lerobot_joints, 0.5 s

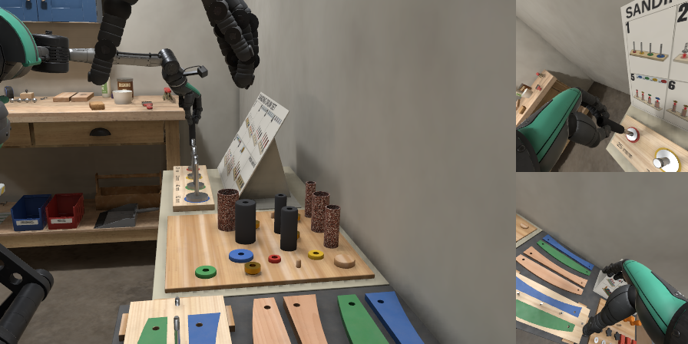R joints 108 88 -66 113 -91 91 -155, 417 -384 414, 0 0 -100, 100 0 0, 96, tips 15 -12 123, 21 106 124, 4 106 125, -13 107 122, -28 104 102. L joints 52 88 -52 65 62 -56 49, 419 767 173, 1 5 -100, -46 -89 -5, 11, tips 15 -33 124, 24 -58 125, 6 -61 125, -10 -43 56, -22 -41 51. Torso joints 288. Base. Camera 439 -808 445, 12 95 -27, 99 -12 1
{"right_j1.pos": 108.1, "right_j2.pos": 87.6, "right_j3.pos": -65.9, "right_j4.pos": 112.9, "right_j5.pos": -90.7, "right_j6.pos": 91.0, "right_j7.pos": -154.9, "right_grip.pos": 100, "right_thumb_x.pos": 15.0, "right_thumb_y.pos": -12.0, "right_thumb_z.pos": 123.1, "right_index_x.pos": 21.1, "right_index_y.pos": 105.6, "right_index_z.pos": 124.2, "right_middle_x.pos": 4.0, "right_middle_y.pos": 106.2, "right_middle_z.pos": 125.3, "right_ring_x.pos": -12.5, "right_ring_y.pos": 106.7, "right_ring_z.pos": 121.6, "right_little_x.pos": -28.1, "right_little_y.pos": 104.4, "right_little_z.pos": 102.2, "left_j1.pos": 52.1, "left_j2.pos": 88.4, "left_j3.pos": -52.4, "left_j4.pos": 64.9, "left_j5.pos": 61.7, "left_j6.pos": -56.2, "left_j7.pos": 48.8, "left_grip.pos": 12, "left_thumb_x.pos": 14.6, "left_thumb_y.pos": -33.3, "left_thumb_z.pos": 123.6, "left_index_x.pos": 23.6, "left_index_y.pos": -57.9, "left_index_z.pos": 124.7, "left_middle_x.pos": 6.1, "left_middle_y.pos": -61.3, "left_middle_z.pos": 124.8, "left_ring_x.pos": -9.9, "left_ring_y.pos": -43.0, "left_ring_z.pos": 56.0, "left_little_x.pos": -21.7, "left_little_y.pos": -41.4, "left_little_z.pos": 50.8, "t1.pos": 287.5, "forward.pos": 0.0, "left.pos": 0.0, "turn_left.pos": 0.0}

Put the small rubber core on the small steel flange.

{"right_j1.pos": 108.1, "right_j2.pos": 87.6, "right_j3.pos": -65.9, "right_j4.pos": 112.9, "right_j5.pos": -90.6, "right_j6.pos": 91.0, "right_j7.pos": -154.9, "right_grip.pos": 100, "right_thumb_x.pos": 14.9, "right_thumb_y.pos": -11.9, "right_thumb_z.pos": 123.1, "right_index_x.pos": 21.1, "right_index_y.pos": 105.6, "right_index_z.pos": 124.2, "right_middle_x.pos": 3.9, "right_middle_y.pos": 106.2, "right_middle_z.pos": 125.3, "right_ring_x.pos": -12.6, "right_ring_y.pos": 106.7, "right_ring_z.pos": 121.6, "right_little_x.pos": -28.2, "right_little_y.pos": 104.3, "right_little_z.pos": 102.2, "left_j1.pos": 46.7, "left_j2.pos": 85.1, "left_j3.pos": -55.8, "left_j4.pos": 61.7, "left_j5.pos": 60.8, "left_j6.pos": -48.1, "left_j7.pos": 53.4, "left_grip.pos": 0, "left_thumb_x.pos": 16.0, "left_thumb_y.pos": -47.6, "left_thumb_z.pos": 118.7, "left_index_x.pos": 21.9, "left_index_y.pos": -51.7, "left_index_z.pos": 123.0, "left_middle_x.pos": 5.8, "left_middle_y.pos": -53.4, "left_middle_z.pos": 121.9, "left_ring_x.pos": -10.0, "left_ring_y.pos": -43.2, "left_ring_z.pos": 55.8, "left_little_x.pos": -21.0, "left_little_y.pos": -40.6, "left_little_z.pos": 51.5, "t1.pos": 287.5, "forward.pos": -0.1, "left.pos": -0.1, "turn_left.pos": 0.0}
